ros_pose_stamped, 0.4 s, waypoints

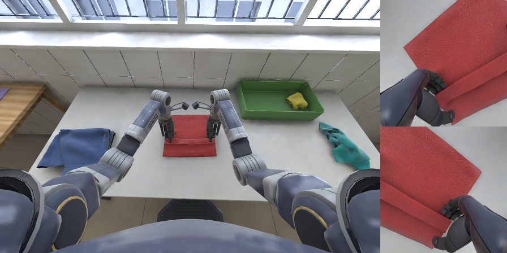R 448 -105 821, -73 4 -68, 68 -4 -73, 53, tips 15 13 124, 21 81 126, 4 82 125, -12 81 122, -28 83 109. L 443 102 821, -73 -5 -69, -68 -6 73, 53, tips 15 -13 124, 21 -80 125, 4 -82 126, -13 -81 122, -28 -83 109. Base. Head 0 58. Camera 102 0 1485, 53 0 -85, 0 -100 0
right_pose: {position: {x: 0.4476, y: -0.1053, z: 0.8212}, orientation: {x: -0.667, y: -0.630, z: 0.272, w: 0.290}}
right_gripper: {position: 0.0528}
right_thumb: {thumb_x: 0.0151, thumb_y: 0.0135, thumb_z: 0.1245}
right_index: {index_x: 0.0211, index_y: 0.0810, index_z: 0.1257}
right_middle: {middle_x: 0.0043, middle_y: 0.0815, middle_z: 0.1254}
right_ring: {ring_x: -0.0121, ring_y: 0.0811, ring_z: 0.1219}
right_little: {little_x: -0.0275, little_y: 0.0828, little_z: 0.1092}
left_pose: {position: {x: 0.4426, y: 0.1024, z: 0.8214}, orientation: {x: 0.675, y: -0.623, z: -0.271, w: 0.289}}
left_gripper: {position: 0.0532}
left_thumb: {thumb_x: 0.0150, thumb_y: -0.0127, thumb_z: 0.1241}
left_index: {index_x: 0.0209, index_y: -0.0801, index_z: 0.1254}
left_middle: {middle_x: 0.0035, middle_y: -0.0817, middle_z: 0.1256}
left_ring: {ring_x: -0.0126, ring_y: -0.0805, ring_z: 0.1216}
left_little: {little_x: -0.0279, little_y: -0.0829, little_z: 0.1094}
base: {forward: 0.0000, left: 0.0000, turn_left: 0.000}
head: {pan: 0.000, tilt: 1.011}

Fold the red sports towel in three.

right_pose: {position: {x: 0.4542, y: -0.1055, z: 0.8317}, orientation: {x: -0.671, y: -0.661, z: 0.234, w: 0.241}}
right_gripper: {position: 0.0548}
right_thumb: {thumb_x: 0.0150, thumb_y: 0.0127, thumb_z: 0.1247}
right_index: {index_x: 0.0211, index_y: 0.0808, index_z: 0.1257}
right_middle: {middle_x: 0.0043, middle_y: 0.0859, middle_z: 0.1257}
right_ring: {ring_x: -0.0121, ring_y: 0.0813, ring_z: 0.1220}
right_little: {little_x: -0.0272, little_y: 0.0828, little_z: 0.1087}
left_pose: {position: {x: 0.4522, y: 0.1030, z: 0.8326}, orientation: {x: 0.680, y: -0.653, z: -0.235, w: 0.240}}
left_gripper: {position: 0.0536}
left_thumb: {thumb_x: 0.0151, thumb_y: -0.0128, thumb_z: 0.1240}
left_index: {index_x: 0.0212, index_y: -0.0809, index_z: 0.1252}
left_middle: {middle_x: 0.0037, middle_y: -0.0819, middle_z: 0.1255}
left_ring: {ring_x: -0.0125, ring_y: -0.0806, ring_z: 0.1215}
left_little: {little_x: -0.0279, little_y: -0.0831, little_z: 0.1094}
